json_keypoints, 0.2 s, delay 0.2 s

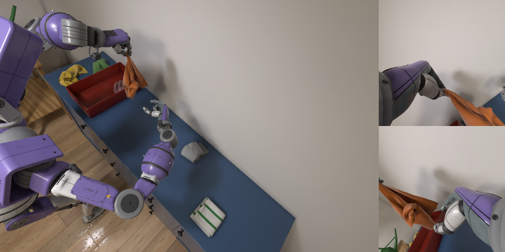R 547 -174 269, -17 96 -21, 99 17 -1, 25, tips 15 19 124, 15 74 126, 7 44 74, -10 40 66. L 556 -39 473, 38 6 -92, -92 10 -38, 0, tips 13 -42 124, 17 -52 126, 7 -45 63, -10 -44 56. Base. Camera 180 -614 1000, 49 26 -83, 67 -73 16
{"right": {"points": [566.7, -289.1, 294.8, 524.7, -177.4, 269.5, 568.7, -169.8, 269.2], "thumb": [15.3, 19.5, 124.3], "index": [15.1, 74.5, 125.5], "middle": [6.5, 43.6, 73.9], "ring": [-10.1, 40.3, 65.7]}, "left": {"points": [509.7, -46.4, 583.9, 546.4, -38.1, 469.5, 564.9, -40.1, 477.0], "thumb": [12.5, -42.1, 124.1], "index": [16.6, -51.5, 125.6], "middle": [6.7, -44.8, 62.6], "ring": [-9.9, -43.5, 55.5]}, "base": [0.0, 0.0, 0.000]}

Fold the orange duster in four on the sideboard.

{"right": {"points": [566.8, -289.1, 294.9, 524.7, -177.3, 269.5, 568.8, -169.8, 269.2], "thumb": [15.5, 19.2, 124.6], "index": [15.2, 74.9, 125.7], "middle": [6.5, 43.7, 74.0], "ring": [-10.2, 40.6, 65.1]}, "left": {"points": [509.6, -46.6, 584.0, 546.4, -38.3, 469.6, 564.8, -40.3, 477.1], "thumb": [17.2, -62.7, 115.6], "index": [20.2, -30.0, 116.3], "middle": [6.7, -44.1, 63.2], "ring": [-9.9, -42.9, 55.8]}}
